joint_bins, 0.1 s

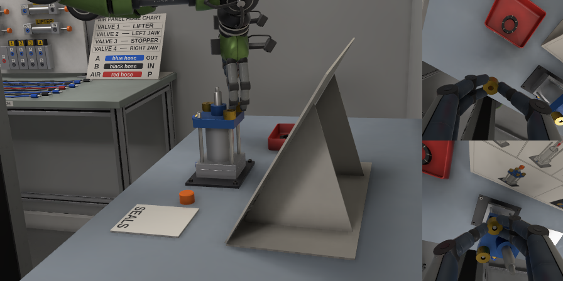R joints -22 27 62 36 -91 88, 568 33 145, 3 -7 -100, 41 -91 8, 11, tips 0 -14 143, 12 14 145, -12 14 145. L joints 5 5 99 33 -90 114, 517 212 181, -3 6 -100, 42 -90 -7, 11, tips 0 15 144, 12 -14 145, -12 -13 145. Torso joints 839. Base. Camera 836 -1016 387, -29 92 -28, 96 28 -5

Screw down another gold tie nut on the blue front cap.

128 128 127 128 128 128 24 128 126 128 128 130 127 128 129 127 128 128 128 128 128 128 0 128 128 128 128 128 128 128 128 128 128 128 128 128
